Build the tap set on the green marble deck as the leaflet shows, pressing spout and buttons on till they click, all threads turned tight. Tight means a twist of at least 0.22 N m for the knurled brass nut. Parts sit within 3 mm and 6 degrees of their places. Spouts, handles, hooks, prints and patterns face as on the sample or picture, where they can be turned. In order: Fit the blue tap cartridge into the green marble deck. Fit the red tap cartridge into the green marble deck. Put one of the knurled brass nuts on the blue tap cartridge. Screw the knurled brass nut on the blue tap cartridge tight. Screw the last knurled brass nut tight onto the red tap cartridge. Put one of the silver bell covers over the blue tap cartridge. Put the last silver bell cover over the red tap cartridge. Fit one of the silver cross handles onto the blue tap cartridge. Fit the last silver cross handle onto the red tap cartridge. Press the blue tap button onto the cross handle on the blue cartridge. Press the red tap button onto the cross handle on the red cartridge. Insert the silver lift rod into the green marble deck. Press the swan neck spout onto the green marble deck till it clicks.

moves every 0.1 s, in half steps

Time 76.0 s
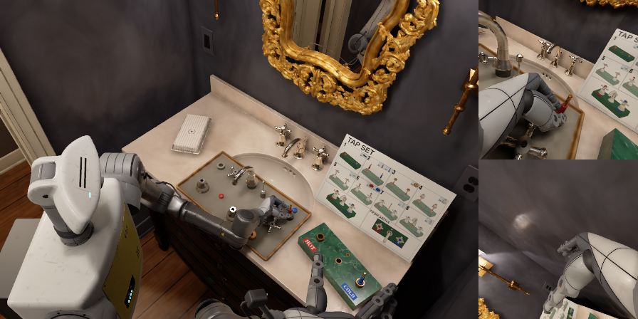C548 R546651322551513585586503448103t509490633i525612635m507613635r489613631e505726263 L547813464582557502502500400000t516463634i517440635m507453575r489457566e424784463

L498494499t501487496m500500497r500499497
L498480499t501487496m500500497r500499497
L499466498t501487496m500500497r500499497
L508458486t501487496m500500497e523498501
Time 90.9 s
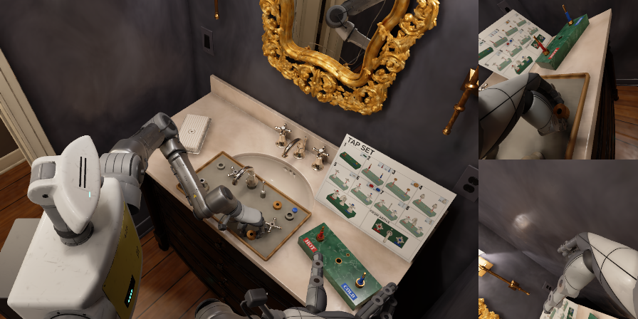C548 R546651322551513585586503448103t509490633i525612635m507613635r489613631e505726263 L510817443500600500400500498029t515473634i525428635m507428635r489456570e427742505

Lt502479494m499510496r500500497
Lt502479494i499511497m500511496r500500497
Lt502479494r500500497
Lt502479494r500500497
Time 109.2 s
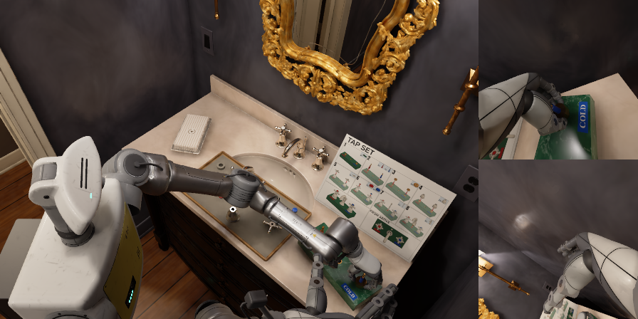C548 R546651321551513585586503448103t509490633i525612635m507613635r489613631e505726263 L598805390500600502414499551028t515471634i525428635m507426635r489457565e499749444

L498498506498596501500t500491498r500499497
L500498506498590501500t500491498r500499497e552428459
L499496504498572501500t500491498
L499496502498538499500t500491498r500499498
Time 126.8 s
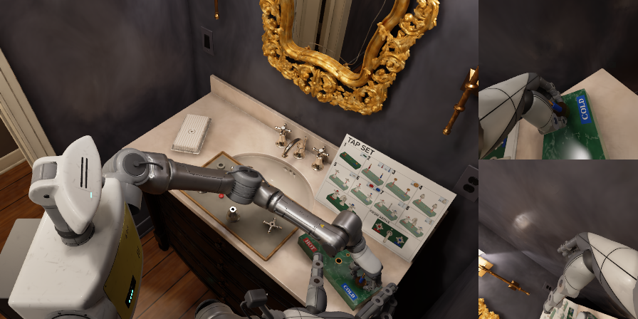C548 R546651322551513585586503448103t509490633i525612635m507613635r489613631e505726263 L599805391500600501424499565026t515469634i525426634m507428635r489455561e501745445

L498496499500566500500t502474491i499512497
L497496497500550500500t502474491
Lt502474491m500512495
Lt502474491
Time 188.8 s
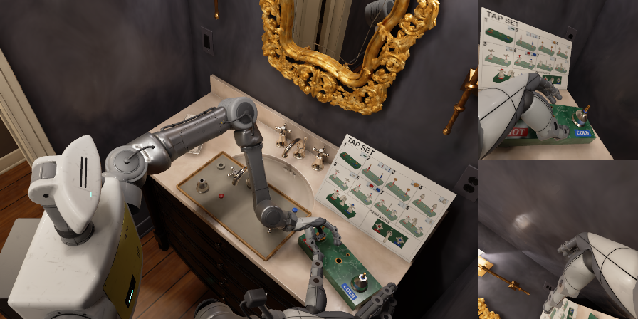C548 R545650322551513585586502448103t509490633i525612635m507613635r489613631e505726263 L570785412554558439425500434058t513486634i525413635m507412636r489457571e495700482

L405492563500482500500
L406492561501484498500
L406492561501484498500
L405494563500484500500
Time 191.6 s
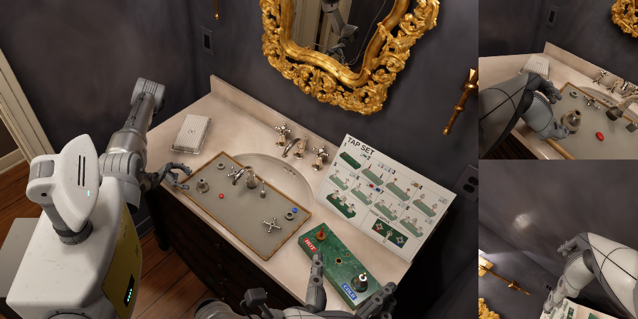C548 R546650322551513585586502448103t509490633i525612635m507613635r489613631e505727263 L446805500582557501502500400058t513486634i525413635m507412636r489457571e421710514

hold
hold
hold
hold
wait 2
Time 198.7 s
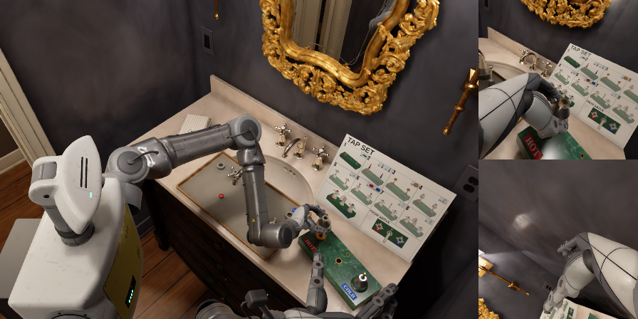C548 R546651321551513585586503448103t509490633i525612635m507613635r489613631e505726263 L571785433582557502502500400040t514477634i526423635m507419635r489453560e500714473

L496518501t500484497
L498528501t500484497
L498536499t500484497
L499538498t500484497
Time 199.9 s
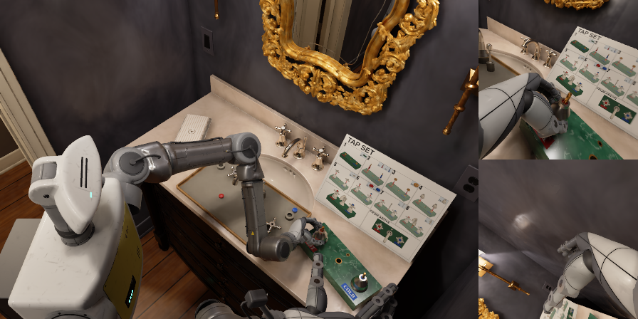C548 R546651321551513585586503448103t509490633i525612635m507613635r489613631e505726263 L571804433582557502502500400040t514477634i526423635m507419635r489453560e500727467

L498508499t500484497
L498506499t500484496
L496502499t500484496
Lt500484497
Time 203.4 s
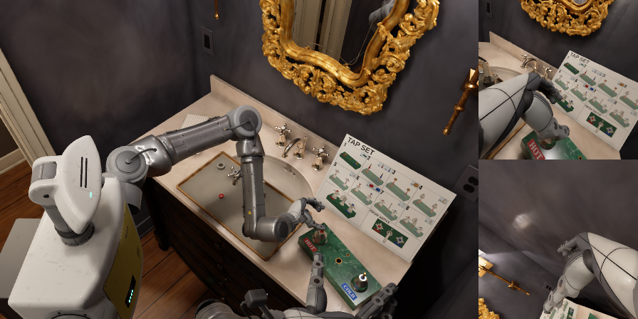C548 R546651322551513585586503448103t509490633i525612635m507613635r489613631e505726263 L568776433582557502502500400058t512487634i525413635m507412635r489456571e500706475

Lt498509501i496488501m499520488
Lt497517500i494481500m499534470
Lt497520498i494480498m500533455
Lt498515498i495487498m502521463
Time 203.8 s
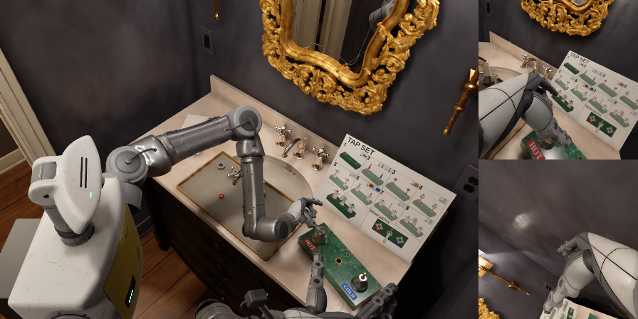C548 R546651321551513585586503448103t509490633i525612635m507613635r489613631e505726263 L568776433582557502502500400069t510505634i519391635m506450597r489456571e500706475

hold
Li498499500m500503492
Li499500500m500500494
hold
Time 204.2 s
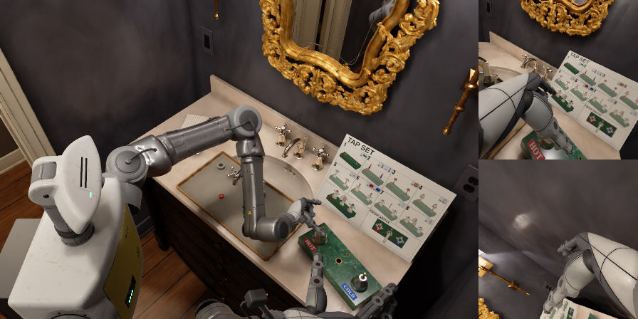C548 R546651322551513585586503448103t509490633i525612635m507613635r489613631e505726263 L568776433582557502502500400073t509510633i517388634m507454582r489456571e500706475

L496500501t501496501i500501501m500499497
L482508503500498500500t501492501i500505501
L466516508499494502500t502489501i500508501
L452524513499492502500t502489500i500509500
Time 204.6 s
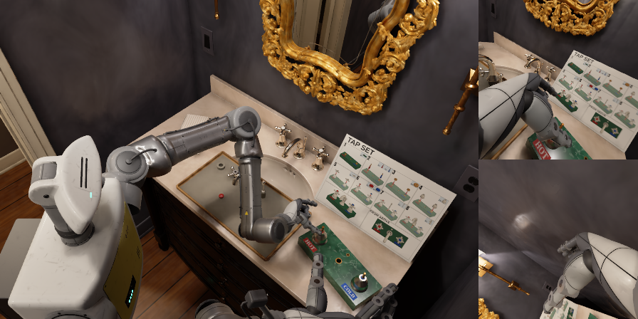C548 R546651321551513585586503448103t509490633i525612635m507613635r489613631e505726263 L563778435581558504505500400061t510501634i517395636m507453580r489456571e499708476

L445532515499490502500t502490500i500510500
L443534516501490502500t502490500i500510500
L443534514501490502500t502490500i500511500
L443532514499490502500t502489500i500511500
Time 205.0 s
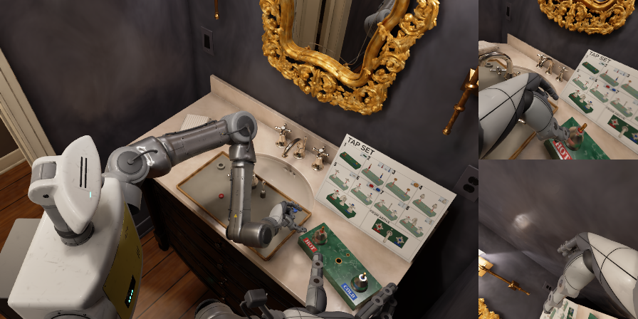C548 R546650322551513585586503448103t509490633i525612635m507613635r489613631e505726263 L553785438580559509511500401044t512490634i517406635m507453580r489456571e497714477

L443532514499490502500t502490500i500511500
L443532514499488502500t502491500i500511500
L443532514499488502500t501492500i499511500
L443532514499490502500t501493500i499507500
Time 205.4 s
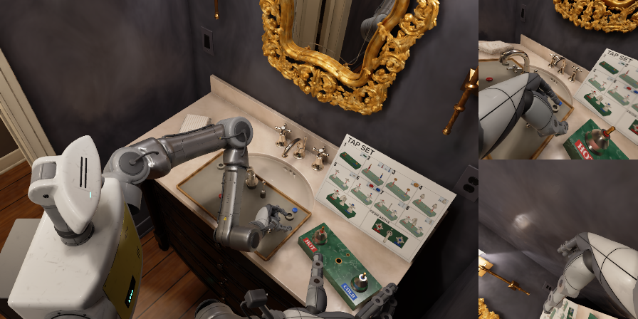C548 R546651322551513585586503448103t509490633i525612635m507613635r489613631e505726263 L539793442578561516520500402024t514477634i516421635m507453580r489456571e493720479

L443534516499490502500t501494500i500505500
L443534516499490502500t500499500i500504500e499514496
L443532514501490502500i500501500e513502485
L445530515501490502500t500497499i501506499m500500499e516498482
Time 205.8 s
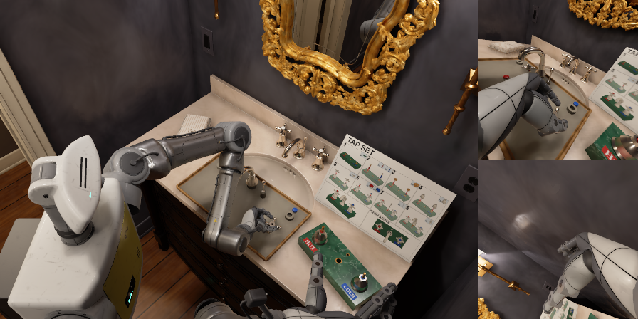C548 R546651322551513585586503448103t509490633i525612635m507613635r489613631e505726263 L527801445576562521527500404020t514475634i516425636m507453580r489456571e492724479

L445532515499488504500t500499500i500501500m500499500e513500483
L450528512499490504500t500498500i500503500m499500500e508506486
L459522511499492502500t500492499i500508499m500500498r500500498e505508491
L477512506t500500501i499500500m500500501r500500501
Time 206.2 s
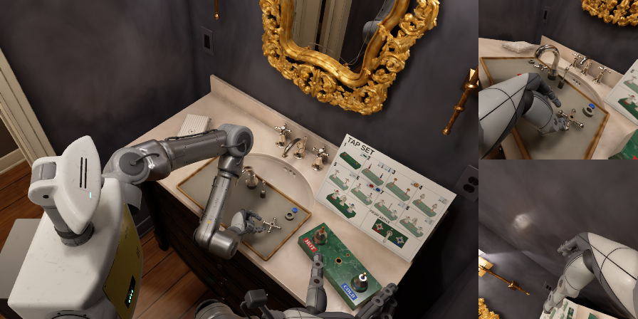C548 R546651322551513585586503448103t509490633i525612635m507613635r489613631e505726263 L518807448574563525533500406012t515469634i517431635m506453579r489456570e494725476

L491502501t500501500m500500501r500500501
L498498499
Li500498500
L500500500
L513504504
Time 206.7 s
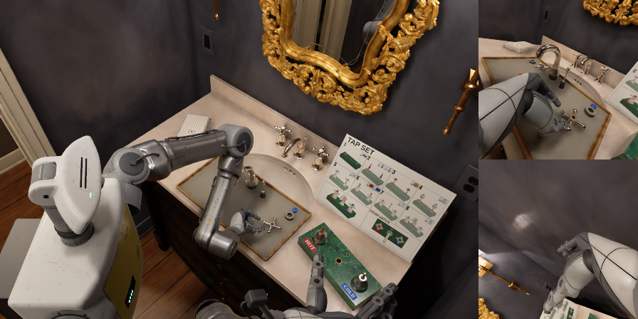C548 R546651321551513585586503448103t509490633i525612635m507613635r489613631e505726263 L518807448573563526533500406017t515472634i516427635m506453580r489456572e494726476

L529510509500498500500
L538516512502496501500
L542520513
L533520510500498500500
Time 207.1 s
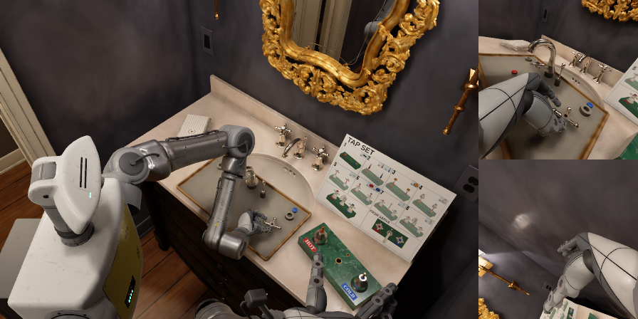C548 R546651322551513585586503448103t509490633i525612635m507613635r489613631e505726263 L526811451573563528535501406017t515472634i516427635m506453580r489456572e495725475

L519520508
L507522504
L504520501
L500512500
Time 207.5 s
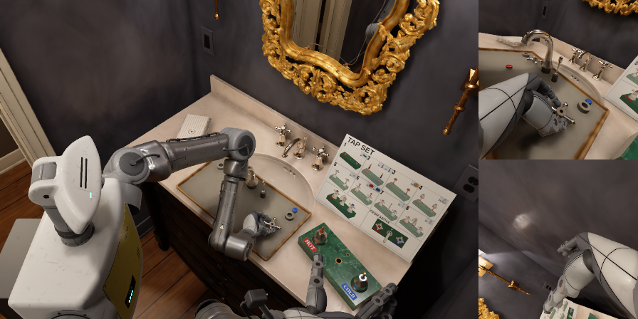C548 R546651322551513585586503448103t509490633i525612635m507613635r489613631e505726263 L529816452573563528536500407017t515472634i516427635m506453580r489456572e496727473

hold
hold
L498498499t500499500i500501500
Lt501496500i500504500
Lt501492500
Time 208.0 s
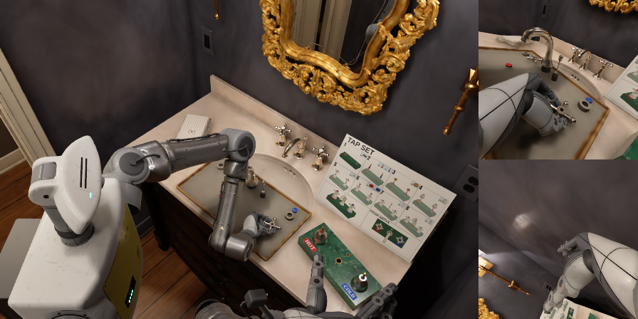C548 R546651322551513585586503448103t509490633i525612635m507613635r489613631e505726263 L529816452573563528535500406014t515470634i517429635m506453580r489456572e496728473

Lt501496500i500504500
Lt500497500i500504500
Lt500501500i499500500
Lt500494498i500506498m500500499r500500499
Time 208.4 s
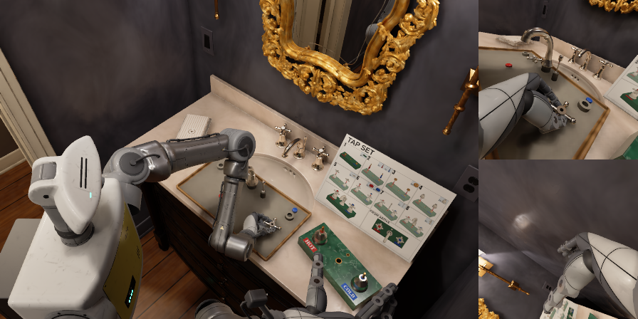C548 R546651322551513585586503448103t509490633i525612635m507613635r489613631e505726263 L529816452573563528535500406010t516468634i517431636m506453580r489456572e496728473

Lt501487496i502512496m500500496r500500497
Lt501488497
Lt501489497r500500497
Lt500489497i501511497m500500497r500500497
Lt501488497i502512497m500500497r500500497
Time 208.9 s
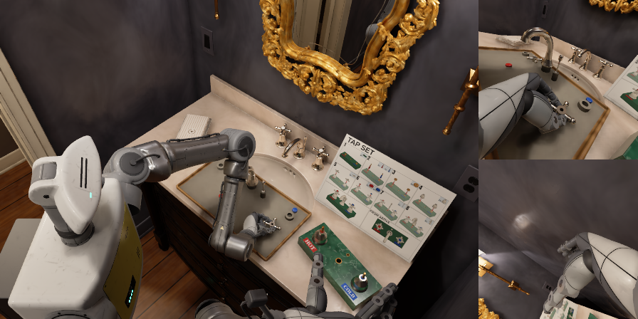C548 R546651322551513585586503448103t509490633i525612635m507613635r489613631e505726263 L529816452573563528535500406007t516466633i517432635m507453576r489456568e496728473

Lt501488496i502512496m500500497r500500497
L498494499t501486496i502513496m500500497r500500497
L504480495500502500500t501486496i501514496m500500497r500499497
L512464487500504500500t501486496m500500497r500499497
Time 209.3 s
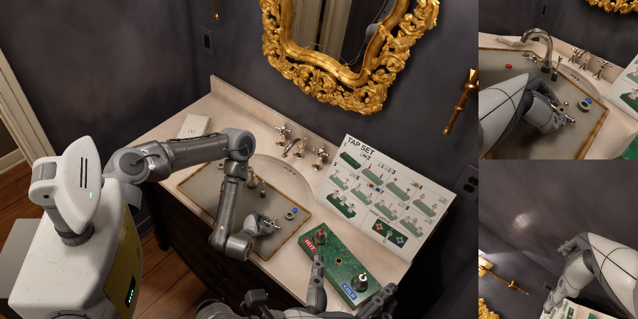C548 R546651322551513585586503448103t509490633i525612635m507613635r489613631e505726263 L529815452573563527535500406007t516466634i517433635m507453572r489456564e496727473

L533452468500508500500t501485496m500500497r500499497
L553448449500514500500t501485496i503515495m500500497r500499498
L565444438500518500500t501483495i503517494m500499498
L568444435500518500500t501483495m500499498r500498499
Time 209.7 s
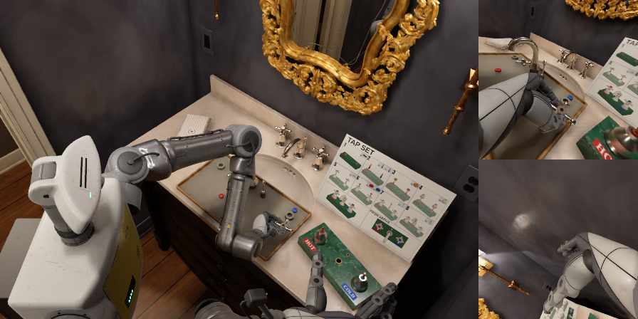C548 R546650322551513585586502448103t509490633i525612635m507613635r489613631e505726263 L538806444574563522528500404007t516465634i517433635m507453569r489455561e501719469

L567444437500518500500t501483494
L567444437501518498500t501483494
L567444437501518498500t501483494
L567444437500518500500t501483495
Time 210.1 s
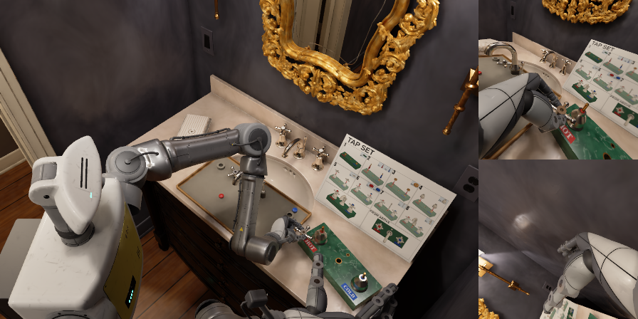C548 R546651321551513585586503448103t509490633i525612635m507613635r489613631e505726263 L555793428577563511513501401007t516465634i517433635m507452568r489453560e508710462

L567446437500518500500t501483495
L569446438499518498500t501483495
L570452436498520499500t501483494
L572458436500522500500t501483494
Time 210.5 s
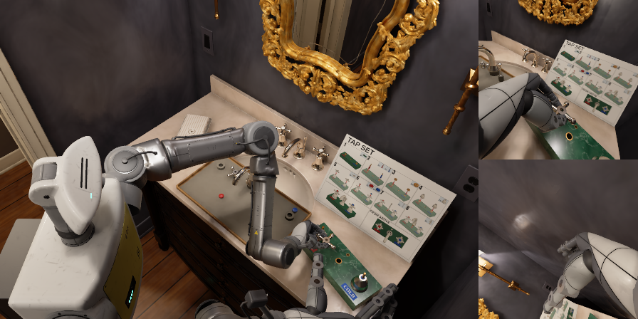C548 R546651321551513585585503448103t509490633i525612635m507613635r489613631e505726263 L571782414577563500499500400007t516465634i517433635m507452568r489453560e512702454

L573470432501522498500t501483494
L575484431501520498500t501483495
L573506432500518500500t501483495
L570524436498516499500t501483495
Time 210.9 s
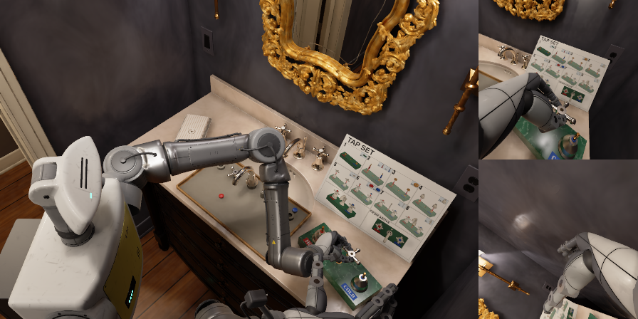C548 R546651321551513585585503448103t509490633i525612635m507613635r489613631e505726263 L588779399577563489485501401007t516465634i517433635m507452567r489453560e516700443

L553528449498514499500t501483494
L536522465498512499500t501483494
L515512484t501483494
Lt501483495
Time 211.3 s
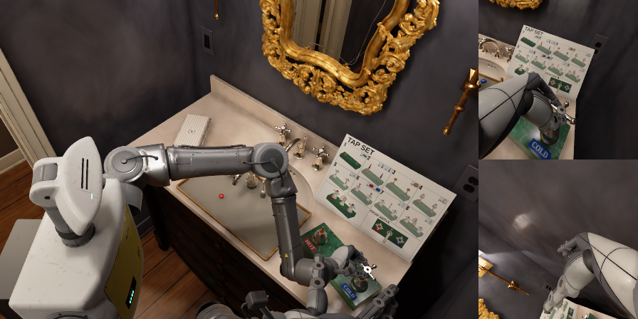C548 R546651321551513585586503448103t509490633i525612635m507613635r489613631e506726263 L598784390575563483477500403007t516465634i517433635m507452567r489453560e518705435

Lt501483495
Lt501483495
Lt501483494
Lt501483494
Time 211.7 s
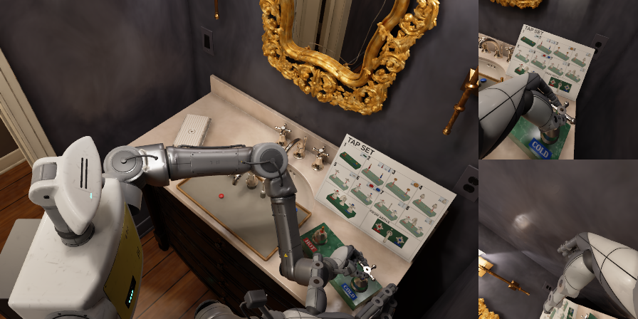C548 R546651321551513585586503448103t509490633i525612635m507613635r489613631e505726263 L597784390576563482477500403007t516465634i517433635m507452567r489453560e517705435

L499498504t501483494
Lt501483495
L497498503t501483495
Lt501483495
Lt501483494
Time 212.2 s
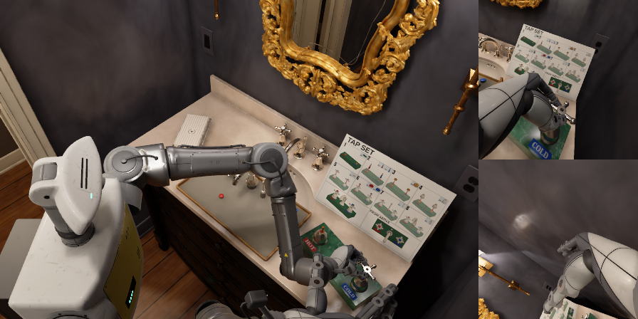C548 R546651321551513585586503448103t509490633i525612635m507613635r489613631e505726263 L597785390576563482477500403007t516465634i517433635m507452567r489453560e517705435

Lt501483494
L496498501500498500500t501483494
L496500501500494500500t501483495
L496504499500492500500t501483495
L496506499t501483495
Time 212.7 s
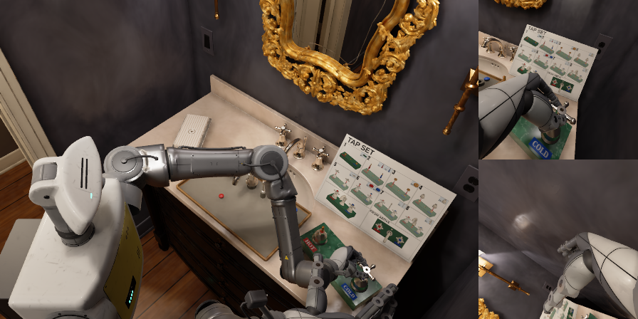C548 R546651321551513585586503448103t509490633i525612635m507613635r489613631e505726263 L597786390576563485481500402007t516465634i517433635m507452567r489453560e518706434

L498506501t501483494
L498508501t501483494
L498508501t501483494
Lt501483495
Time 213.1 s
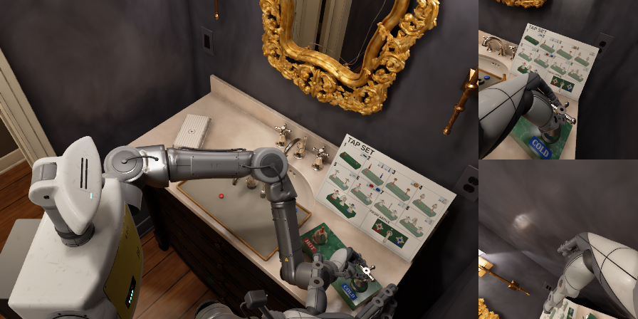C548 R545651321551513585586503448103t509490633i525612635m507613635r489613631e505726263 L597787390576563486481500402007t516465634i517433635m507452567r489453560e518708433

Lt501483495
Lt501483495
Lt501483494
L498506501t502475491i504525490
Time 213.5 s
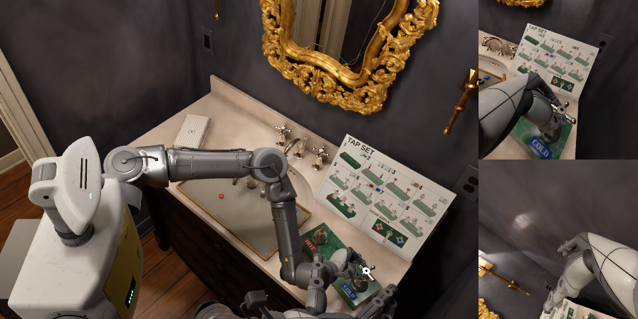C548 R546651321551513585586503448103t509490633i525612635m507613635r489613631e505726263 L597787390576563486481500402007t516465634i517433635m507452567r489453560e518708433

L498512501t503472489i505528488
L498518501t503470488i506529487
L498522501t503470488
L497524503t503471488
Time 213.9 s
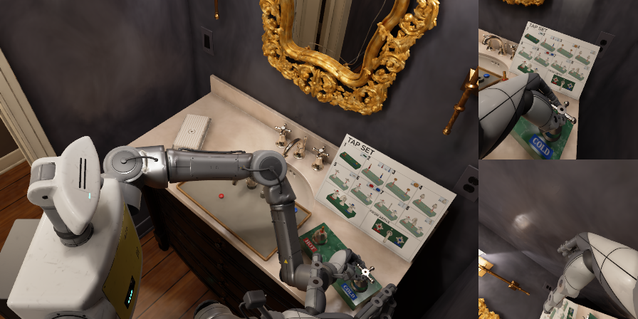C548 R545650321551513585586503448103t509490633i525612635m507613635r489613631e505726263 L597790390577563486481500402006t516465634i517433635m507452567r489453560e517710432

L498524501t503471488
L498524501t502471488
L497524503t502471488
L497520503500500500500t502471488
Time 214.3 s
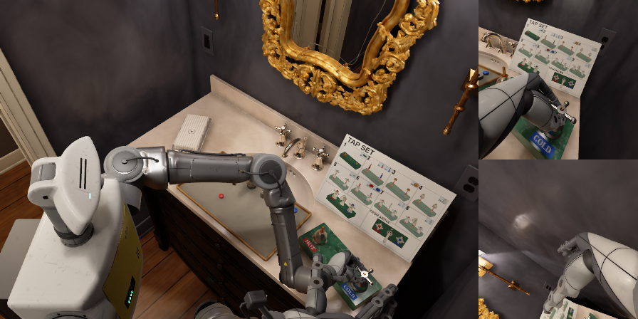C548 R545651321551513585586503448103t509490633i525612635m507613635r489613631e505726263 L597793390577563486481500402006t516465634i517433635m507452567r489453560e517713432

L498514501t502471488
Lt502471488
Lt502471488
Lt502471488
L497506503t502471488
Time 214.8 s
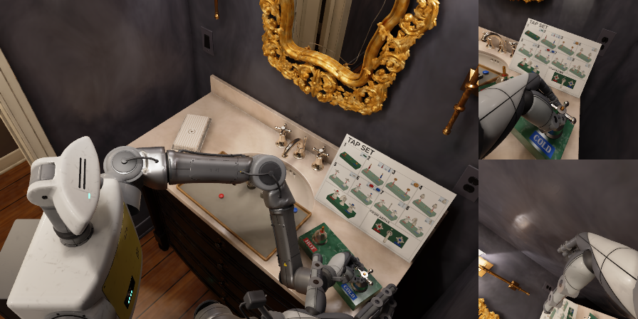C548 R545650321551513585586503448103t509490633i525612635m507613635r489613631e505726263 L597793390577562486481500402006t516464634i517433635m507452567r489453560e517713431

L497500503t502471488
L498496501t501485495i503515495
Lt500499500i500500501
Lt500501500i500499500
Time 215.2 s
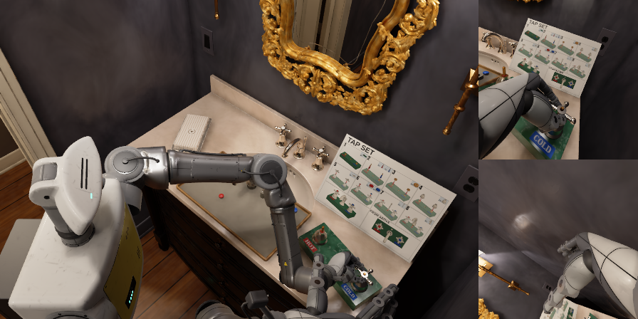C548 R546651321551513585586503448103t509490633i525612635m507613635r489613631e505726263 L597793390576563486481500402008t516465634i517432635m507452567r489453560e517712432

hold
Lt500500499i500500499
Lt500500499
Lt499504500i500496500m500500501
Lt499506500i500495500m500500502r500502505
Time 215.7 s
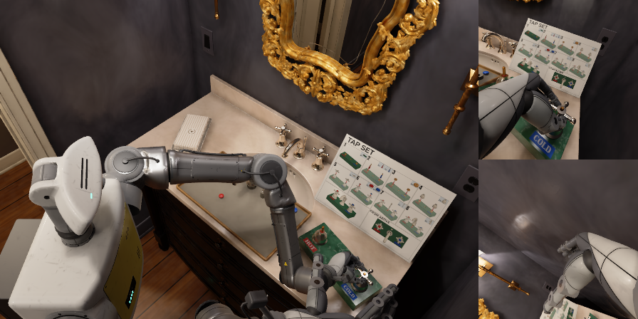C548 R546651321551513585586503448103t509490633i525612635m507613635r489613631e505726263 L597793390576563486481500402011t516468633i516430635m507452568r489453560e517712432

Li500495500m500501508
Li500499500m500499508r500501506
Lt500500501m500500507r500501506
Lm500500502r500501505
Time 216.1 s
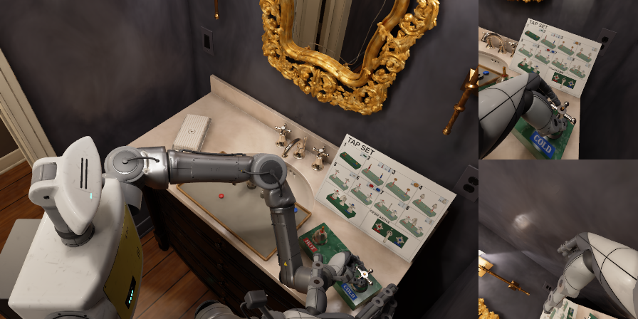C548 R546651321551513585586503448103t509490633i525612635m507613635r489613631e505726263 L597793390576563486481500402018t515473634i517426635m507452576r489455567e517712432

Lm500500502r500501504
Lm500500502r500501502
hold
L495488503m500500502
L489472503
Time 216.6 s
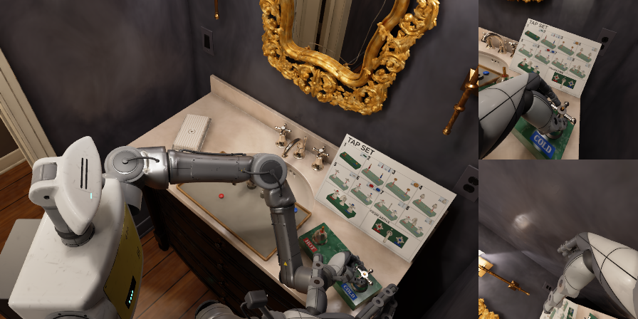C548 R546651321551513585586503448103t509490633i525612635m507613635r489613631e505726263 L597792390576563486481500402017t515472635i517426635m507452578r489457571e517712432

L482452505m500501502
L470434508
L459426517
L447428530
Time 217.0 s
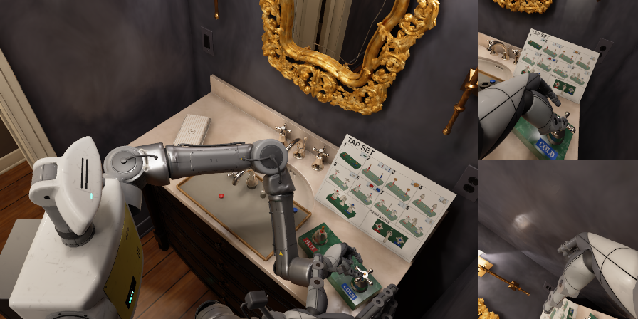C548 R546651321551513585586503448103t509490633i525612635m507613635r489613631e505726263 L591780392576563485481500402016t515472635i517426635m507453580r489457571e517702439

L439438542
L436448552
L441460551
L454472540
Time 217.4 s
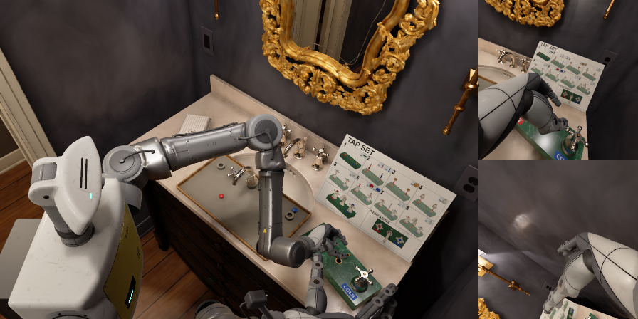C548 R545651321551513585586503448103t509490633i525612635m507613635r489613631e505726263 L578769402576563485481500402016t515472635i517426635m507453580r489457571e513692452

L472484525
L486494510
hold
L498498499
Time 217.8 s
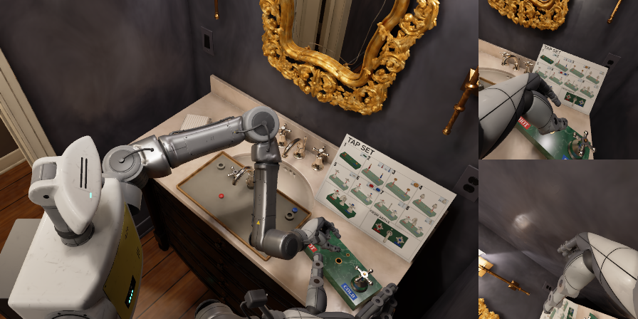C548 R546651321551513585586503448103t509490633i525612635m507613635r489613631e505726263 L575767405576563485481500402016t515472635i517426635m507453580r489457571e512690455

hold
hold
hold
hold
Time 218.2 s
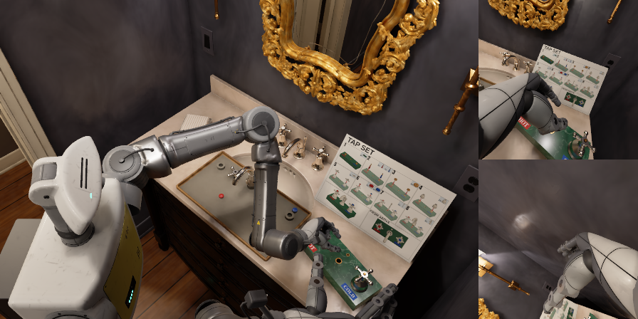C548 R546651321551513585586503448103t509490633i525612635m507613635r489613631e505726263 L575767405576563486481500402016t515472635i517426635m507453580r489457571e512690455

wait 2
L496498499498500499500
L495500496494498498500
L493502496487494496500
L492506491478490495500
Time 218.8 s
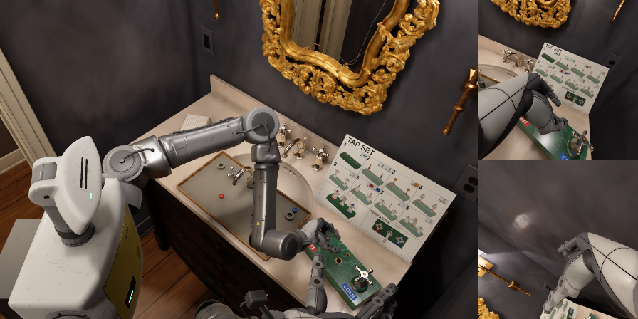C548 R546651321551513585586503448103t509490633i525612635m507613635r489613631e505726263 L574767404578561484483496401016t515472635i517426635m507453580r489457571e512691456

L489508488473486494500
L487508488467484492500
L485510487459480490500
L483508487453474490500
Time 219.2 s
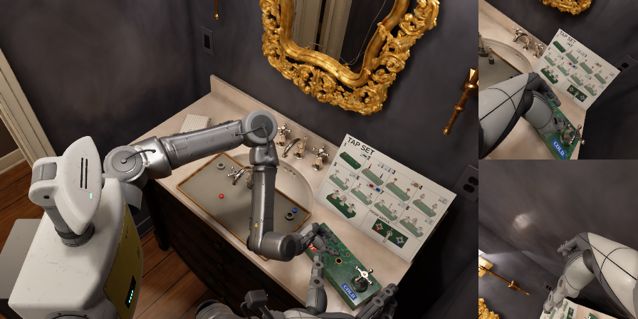C548 R546651321551513585586503448103t509490633i525612635m507613635r489613631e505726263 L573769401582553480493476403016t515472635i517426635m507453580r489457571e511697458

L481510488447470488500
L480510490441466486500
L479510494437460487500
L480508498433454488500
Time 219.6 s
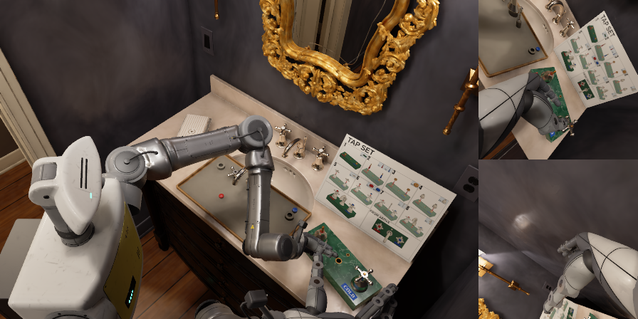C548 R546651321551513585586503448103t509490633i525612635m507613635r489613631e505726263 L569771399592536484513434426016t515472635i517426635m507453580r489457571e508708463

L478510504429448487500
L475510507426442488500
L474510511424438489500e469554526
L474510517422432489500e463554531
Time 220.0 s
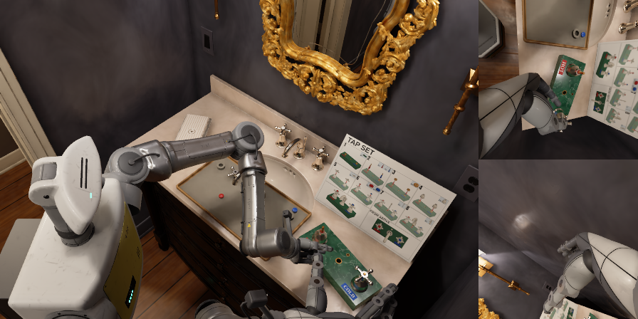C548 R546651321551513585586503448103t509490633i525612635m507613635r489613631e505726263 L565773401596525510527406481016t515472635i517426635m507453580r489457571e501720468

L472510523421428491500e459556531
L470510529421424493500e453558532
L472510531421420493500e449556530
L471510533421416493500e447554530
